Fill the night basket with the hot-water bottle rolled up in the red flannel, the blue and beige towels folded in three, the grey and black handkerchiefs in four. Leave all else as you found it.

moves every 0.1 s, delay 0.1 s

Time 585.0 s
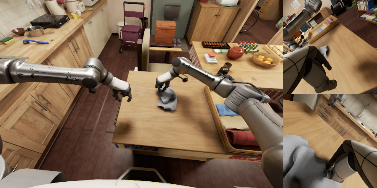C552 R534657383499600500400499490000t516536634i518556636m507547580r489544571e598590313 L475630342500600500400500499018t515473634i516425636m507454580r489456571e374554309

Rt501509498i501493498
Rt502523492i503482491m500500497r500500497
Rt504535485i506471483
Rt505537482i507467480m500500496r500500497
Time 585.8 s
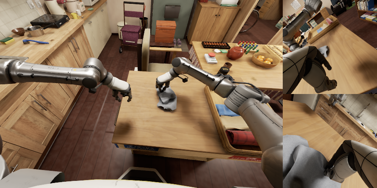C552 R534657383499600500400499490000t517539634i519551634m507547574r489544565e598590313 L475630342500600500400500499018t515473634i516425636m507454580r489456571e374554309

R501503499t505538481m500500497r500501497
Rt505539481i507467479m500500497r500501497
Rt505538481m500500497r500501497
Rt505538481m500501497
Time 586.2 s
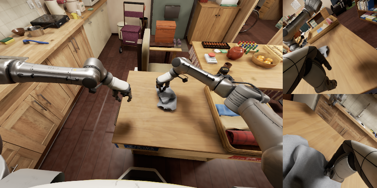C552 R534657383499600500400499490000t517539634i519551634m507547570r489545561e598590313 L475630342500600500400500499018t515473634i516425636m507454580r489456571e374554309

Rt505538481r499501499
Rt505538481
R501502498t505538481
Rt505538481
Rt505538481
Rt505538481
Rt505538481
Rt505538481
Rt505538481
Rt505538481
Rt505538481
Rt505538481
Rt505538481
R501500499t505538481
R501498499t505538481
R501494499500501501500t505538481
